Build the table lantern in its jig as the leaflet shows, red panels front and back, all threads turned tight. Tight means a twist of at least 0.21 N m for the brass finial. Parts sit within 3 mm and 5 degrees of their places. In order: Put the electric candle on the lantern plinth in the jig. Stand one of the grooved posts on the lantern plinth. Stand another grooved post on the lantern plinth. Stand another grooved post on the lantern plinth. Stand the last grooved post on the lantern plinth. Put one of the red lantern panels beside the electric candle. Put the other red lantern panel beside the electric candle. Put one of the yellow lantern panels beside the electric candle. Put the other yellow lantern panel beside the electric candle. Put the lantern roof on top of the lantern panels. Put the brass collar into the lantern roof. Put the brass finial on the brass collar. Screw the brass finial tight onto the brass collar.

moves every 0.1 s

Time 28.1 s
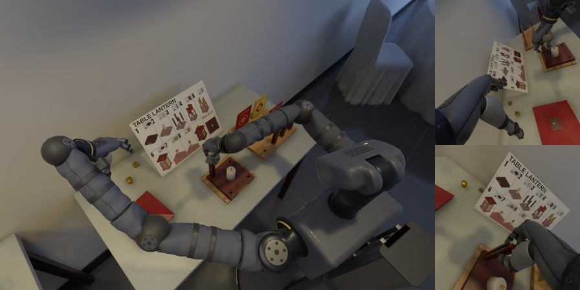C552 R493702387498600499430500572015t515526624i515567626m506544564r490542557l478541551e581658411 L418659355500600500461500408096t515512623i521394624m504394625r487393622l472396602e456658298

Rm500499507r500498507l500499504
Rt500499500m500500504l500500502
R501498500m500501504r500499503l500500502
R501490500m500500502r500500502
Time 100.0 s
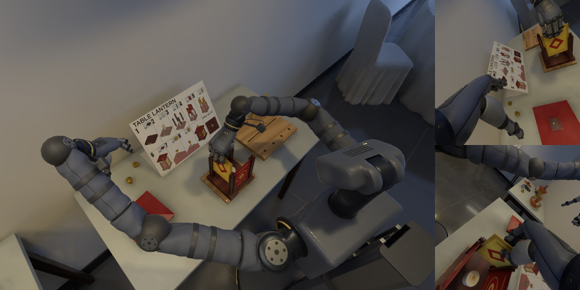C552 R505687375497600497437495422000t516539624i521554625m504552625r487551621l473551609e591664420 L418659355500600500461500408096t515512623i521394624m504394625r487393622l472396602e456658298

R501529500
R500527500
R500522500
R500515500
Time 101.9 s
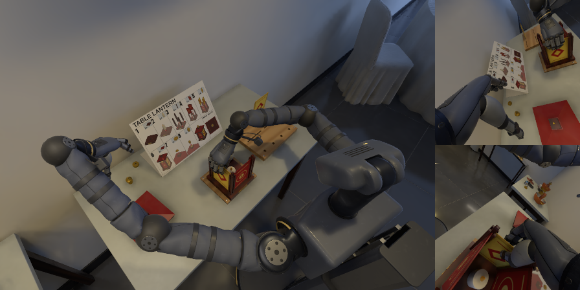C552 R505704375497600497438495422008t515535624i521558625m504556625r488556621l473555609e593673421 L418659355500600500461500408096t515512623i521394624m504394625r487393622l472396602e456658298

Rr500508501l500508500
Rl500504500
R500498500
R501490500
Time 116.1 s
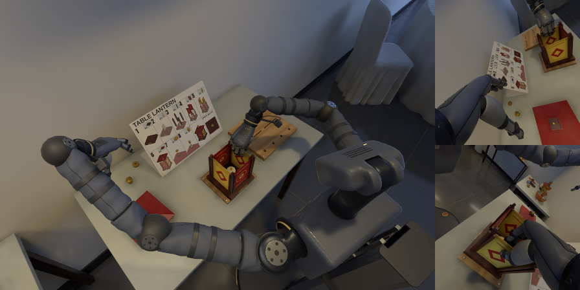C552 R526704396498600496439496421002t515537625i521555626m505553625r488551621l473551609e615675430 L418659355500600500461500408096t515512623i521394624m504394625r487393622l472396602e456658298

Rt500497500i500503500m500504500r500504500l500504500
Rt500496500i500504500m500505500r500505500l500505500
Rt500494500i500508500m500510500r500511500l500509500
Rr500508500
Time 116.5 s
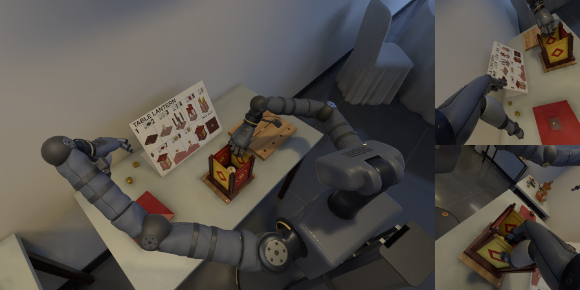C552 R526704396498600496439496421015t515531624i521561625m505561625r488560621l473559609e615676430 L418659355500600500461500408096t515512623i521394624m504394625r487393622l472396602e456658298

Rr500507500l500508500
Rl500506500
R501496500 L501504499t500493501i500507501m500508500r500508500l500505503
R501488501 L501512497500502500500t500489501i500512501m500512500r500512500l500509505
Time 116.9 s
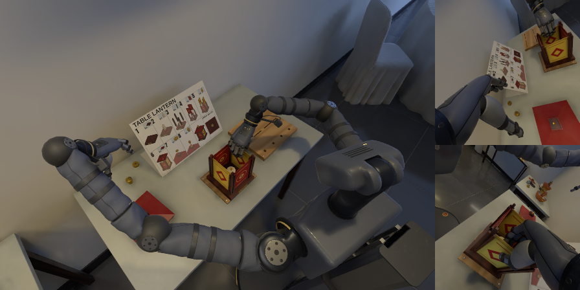C552 R527703396498600496439496421020t515530624i521564626m505565625r488565621l473567609e615675430 L419661354500600500460500408093t515508624i521400625m504399625r488398622l472399604e456659298

R500479501e499486500 L501524493500503500500t500487501i500513501m500512500r500512500l500509504e495519481
R500473500 L502538489500505500500t500488500i500511500m500512500r500512500l501510504e494527473
R504470503500501500500 L503546487500506500500t500497500i500501500m500501500r500506500l501505502e497530469
R512471509500504500500 L503549487500506500500t500487500i500506500m500504500r500506500l500505502e499527470
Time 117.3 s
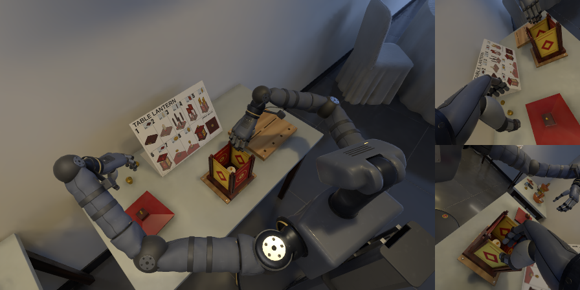C552 R528691397498600496437496422020t515530624i521564626m505565625r488565621l473567609e615669429 L419678350500600500453500412071t515496624i521410626m504409625r488411622l473409609e454669287

R519474515500508500500m499500500 L504548488500506499500t500496500i500504500m500505500
R525480518500513499500 L504548487500507499500t500489500i500505500m500504500
R528484521501516499500 L504548487500507500500t500502500i500501500m500502500
R532484524501517499500 L503548487500506500500m500501500
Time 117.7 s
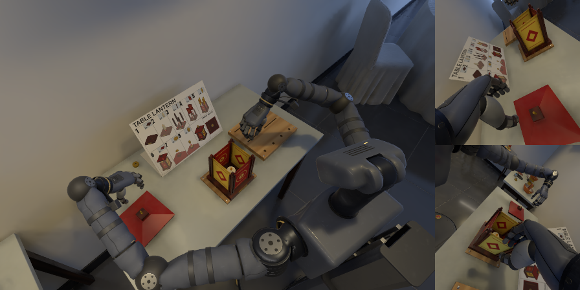C552 R539682406498600498423497436020t515530624i521564626m504565625r488565621l473567609e627665431 L421699344500600500445500417059t515488625i521415626m504414625r488414622l472412609e455678276

R535482526500517499500e543491499 L503547487500506500500
R537481528500516500500e544489496 L503544488501506500500
R538481528501515500500e539494495 L503536490501505500500
R537482527501515499500e534496494 L502525493500503500500
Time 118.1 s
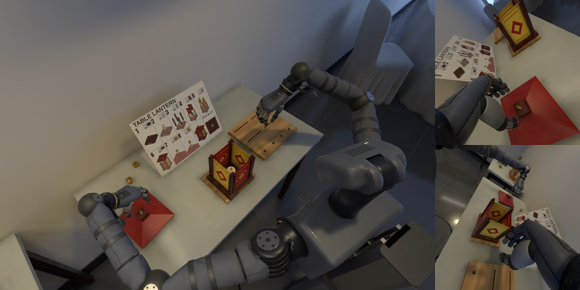C552 R555674418497600499410497457020t515530624i521564626m504565625r488565621l473567609e645661429 L422717339500600500438500421061t515491625i521415626m504414625r488414622l472412610e457682268

R534483526500515499500e533494492 L501514497
R532484525500516499500 L500506499
R531484524500517499500
R532484524500517499500
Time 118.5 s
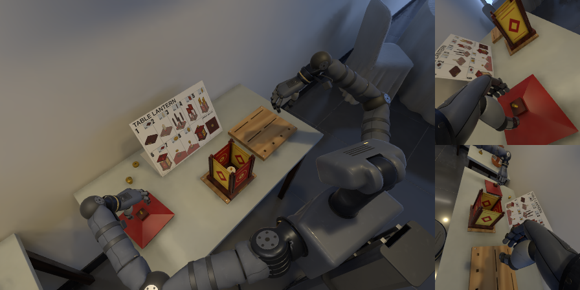C552 R569667428498600499402498480020t515530624i521564626m504565625r488565621l473567609e659659426 L422719339500600500438500422061t515491625i521415626m504414625r488414622l472412610e458682267

R532484524500517499500
R532484524501516498500 L500499500500501500500
R527486521501514499500
R518490514500510499500 L500500500500500500500
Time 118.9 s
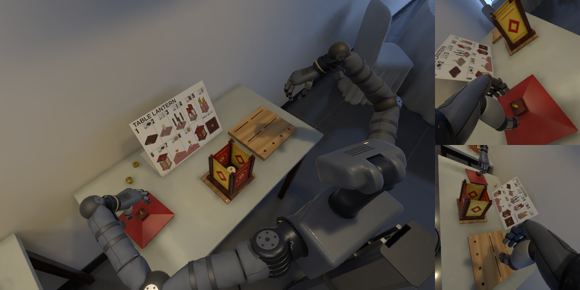C552 R582661438499600500400499503020t515530624i521564626m504564625r488565621l473567609e667658422 L422719339500600500437500422061t515491625i521415626m504414625r488414622l472412610e457682267

R511495508500505499500
R504498504
Re502496498
hold
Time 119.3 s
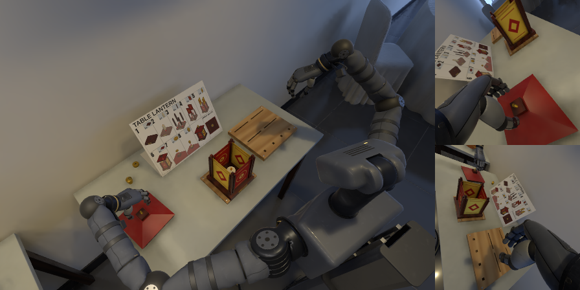C552 R584660439500600500400500505020t515530624i521564626m504565625r488565621l473567609e669657421 L422719339500600500438500422061t515491625i521415626m504414625r488414622l472412610e457682267

hold
hold
L500504501t500496500i500504500m500505500r500505500l500503500
L500509501
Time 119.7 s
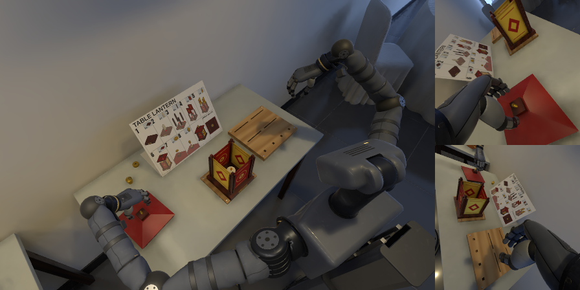C552 R584660439500600500400500505020t515530624i521564626m504565625r488565621l473567609e669657421 L422720339500600500438500422057t515489625i521417626m504417625r488417622l472414610e458683267

L500514500t500496500i500504500m500505500r500505500l500503499
L500518499i500501500m500501500r500502500l500503499
L500519500t500491499i500504499m500502499l500503500
L500517500t500496500i500505500m500505500r500505500l500506500
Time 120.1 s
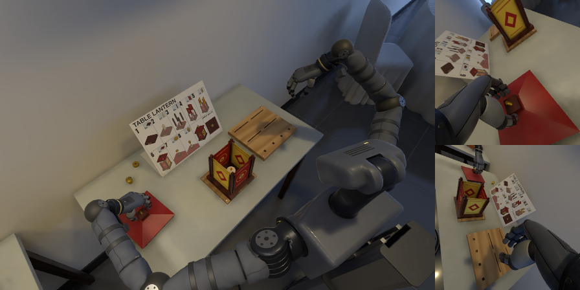C552 R584660439500600500400500505020t515530624i521564626m504565625r488565621l473567609e669657421 L422727339500600500438500422049t515485624i521420625m504420625r488420622l472418609e458684266

L500513500t500496500i500505500l500506500
L500509500t500497500i500505500m500505500r500505500l500505500
Lt500496500i500505500m500505500r500505500l500506500
Lt500496500i500505500m500505500r500505500l500506500
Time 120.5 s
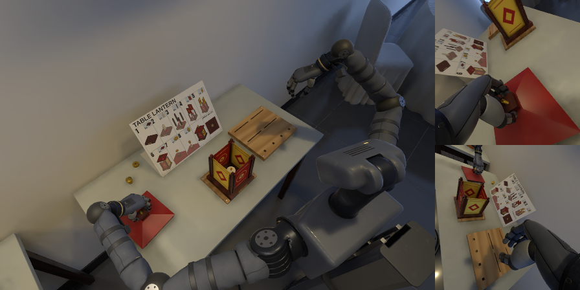C552 R584660439500600500400500505020t515530624i521564626m504565625r488565621l473567609e669657421 L422731339500600500438500422038t515480624i521427625m504427625r488426622l472425609e458685266

Lt500496500i500505500m500505500r500505500l500505500
Lt500501500i500501500m500505500r500505500l500505500
Lm500506500r500505500l500505500
Lt500488498i500507499m500503499r500504500l500503500
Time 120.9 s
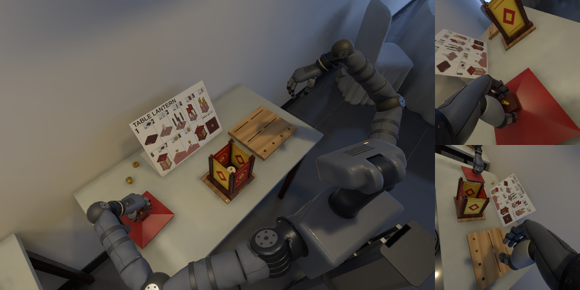C552 R584660439500600500400500505020t515530624i521564626m504565625r488565621l473567609e669657421 L422731339500600500438500422036t515481625i521430626m504430626r488434622l472433609e458685266

Lt502474494i500513497m500504498
Lt503466489i500516495m500507497
Li499516495m500508497
Li499519495m500510497r500502500l500501500
Lm500511497
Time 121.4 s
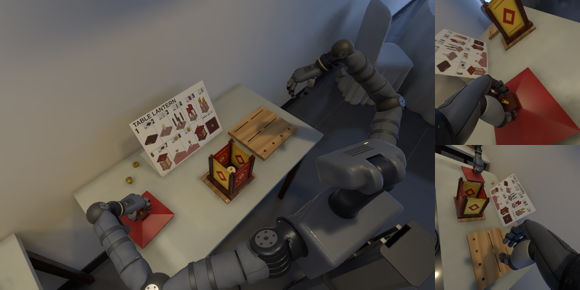C552 R584660439500600500400500505020t515530624i521564626m504565625r488565621l473567609e669657421 L422731339500600500438500422032t515477624i521430626m504429625r488436622l472434609e458685266

hold
L500499500
L500490500
L500477500
L501460500500501500500
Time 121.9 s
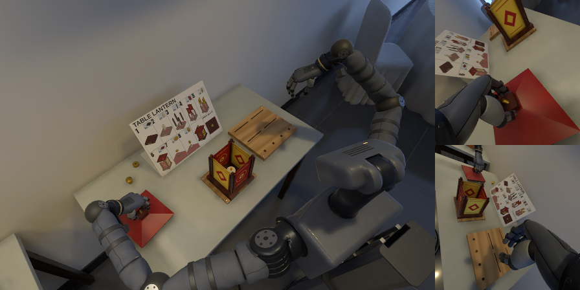C552 R583660439500600500400500505020t515530624i521564626m504565625r488565621l473567609e669657421 L422727339500600500438500422032t515476624i521429626m504429626r488437622l472434609e458684267

L503448501e498488505
L508445504
L515448508500501500500
L525455513
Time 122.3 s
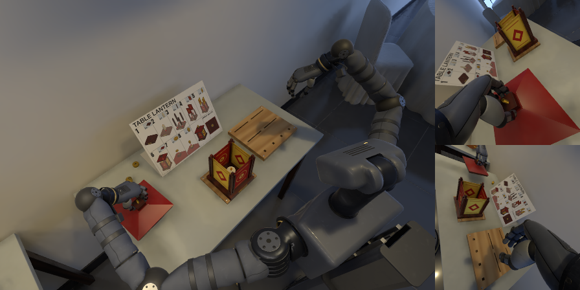C552 R584660439500600500400500505020t515530624i521564626m504565625r488565621l473567609e669657421 L425705341500600500436500423032t515476624i521429626m504429626r488437622l472434609e457680269

L532460517500501500500
L538466520500502500500
L541470521
L543474522500502499500
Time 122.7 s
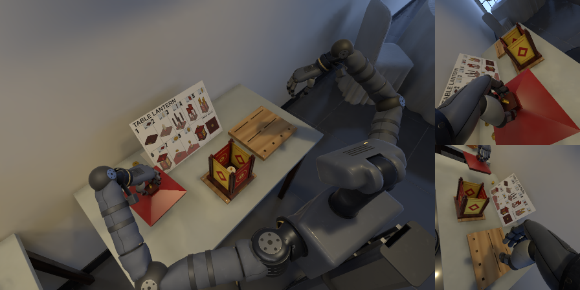C552 R584660439500600500400500505020t515530624i521564626m504565625r488565621l473567609e669657421 L441690349500600500435500424032t515476624i521429626m504429626r488437622l472434609e456678273

L544476523e497495513
L545479524500501500500e497494516
L545480524500501500500e497496520
L546482524500502499500e497496524
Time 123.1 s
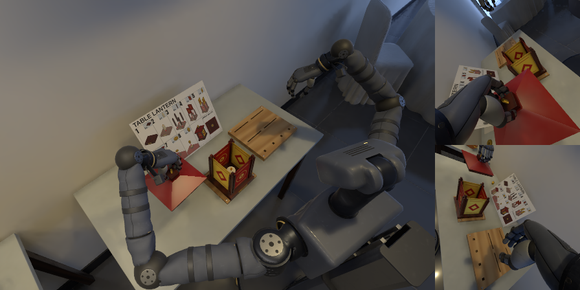C552 R583660439500600500400500505020t515530624i521564626m504565625r488565621l473567609e669657421 L458682358500600500433500425032t515476624i521429626m504429626r488437622l472434609e454676280

L546485524
L547488525501501500500
L547490525501501500500t502470490i499521493m501512496
L547492525500502500500
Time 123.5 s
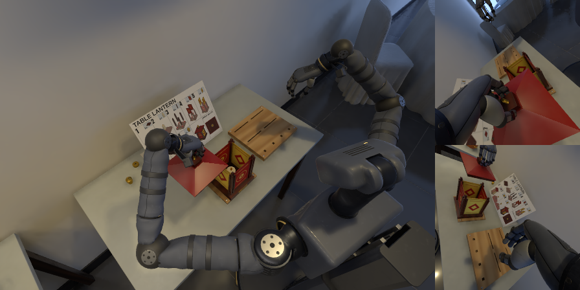C552 R584660439500600500400500505020t515530624i521564626m504565625r488565621l473567609e669657421 L481675370500600500432500427032t515476624i521429626m504429626r488437622l472434609e454675293

L548494525
L548496525500502499500e504494532
L548497525501502499500
L546498523
